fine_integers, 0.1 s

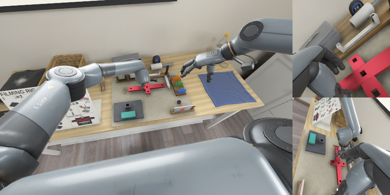R 418 -299 328, -1 1 -100, 50 87 0, 96, tips 17 -13 122, 29 106 123, 6 107 125, -13 40 67. L 622 -66 68, 0 6 -100, -100 -2 0, 45, tips 17 -16 124, 26 -78 124, 6 -78 125, -13 -40 66. Base. Head -10 58. Camera 118 -12 704, 52 -9 -85, -17 -98 0
41827,-29916,32806,-8068,-30252,-41,9600,1683,-1299,12184,2906,10600,12348,560,10703,12460,-1311,4031,6656,62179,-6638,6850,-22073,21692,634,4549,1691,-1567,12356,2634,-7752,12433,560,-7781,12492,-1312,-4030,6638,0,0,0,-1745,10169

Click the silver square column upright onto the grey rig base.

41844,-29912,32803,-8068,-30254,-38,9600,1682,-1267,12195,2905,10593,12350,560,10697,12462,-1294,4033,6645,62138,-6640,6826,-22080,21716,611,5752,1696,-974,12356,2721,-8414,12432,560,-8345,12489,-1333,-4036,6574,1,0,0,-1755,10145
